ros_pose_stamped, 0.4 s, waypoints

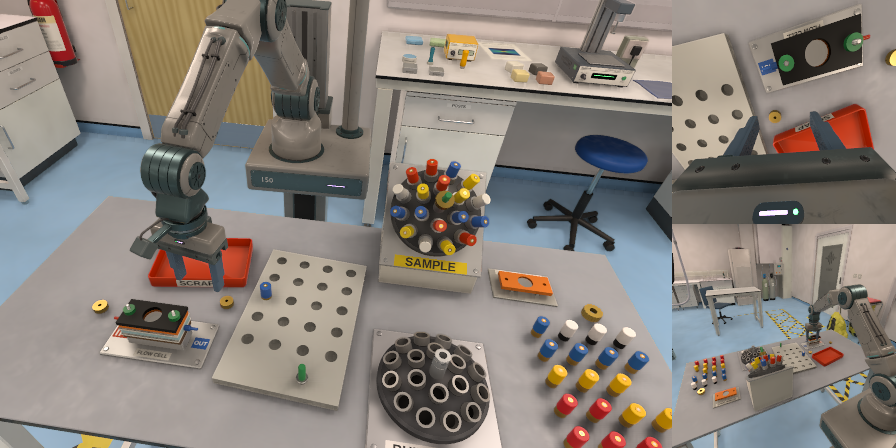R 645 -78 109, 0 0 -100, -23 -97 0, 67. Camera 1119 184 653, -77 -4 -63, -9 99 5
pose: {position: {x: 0.6454, y: -0.0782, z: 0.1086}, orientation: {x: 0.993, y: -0.114, z: 0.002, w: 0.001}}
gripper: {position: 0.0669}

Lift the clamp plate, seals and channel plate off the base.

pose: {position: {x: 0.6785, y: -0.1112, z: 0.1197}, orientation: {x: 0.880, y: -0.475, z: 0.002, w: -0.003}}
